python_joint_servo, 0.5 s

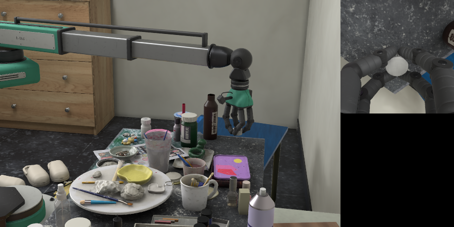R joints 61 286 278 0 -90 -152, 558 -912 658, 0 0 -100, -3 100 0, 1, tips 20 -7 145, 18 9 145, -18 7 145, -18 -9 145. Torso joints 574. Camera -488 -2069 1247, 52 79 -32, 83 -55 0
arm.servo_j([1.063, 0.286, 0.278, 0.000, -1.571, -2.660])
arm.gripper.move(0.001)
arm.move_thumb(0.020, -0.007, 0.145)
arm.move_index(0.018, 0.009, 0.145)
arm.move_middle(-0.018, 0.007, 0.145)
arm.move_ring(-0.018, -0.009, 0.145)
torso.move(0.574)

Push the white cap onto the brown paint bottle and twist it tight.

arm.gripper.move(0.000)
arm.move_thumb(0.018, 0.004, 0.140)
arm.move_index(0.018, -0.009, 0.137)
arm.move_middle(-0.018, -0.009, 0.137)
arm.move_ring(-0.018, 0.009, 0.137)
torso.move(0.632)
